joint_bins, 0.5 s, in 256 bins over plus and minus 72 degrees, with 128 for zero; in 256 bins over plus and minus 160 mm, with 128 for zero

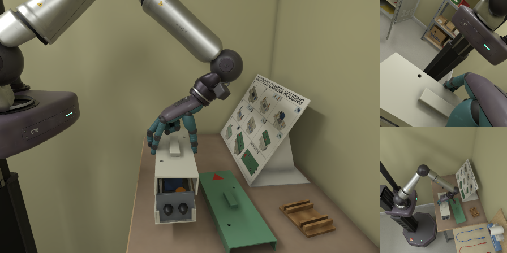R joints -39 55 -34 87 21 89 162, 432 95 168, -7 -2 -100, -96 -28 7, 85, tips 15 -3 125, 23 98 127, 6 96 125, -10 42 56, -22 42 51. Torso joints 836. Base. Camera 586 -491 455, -18 92 -35, 98 19 0

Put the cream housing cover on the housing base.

125 124 127 136 129 118 128 187 128 128 128 128 128 128 128 128 128 128 128 128 128 128 128 128 128 128 128
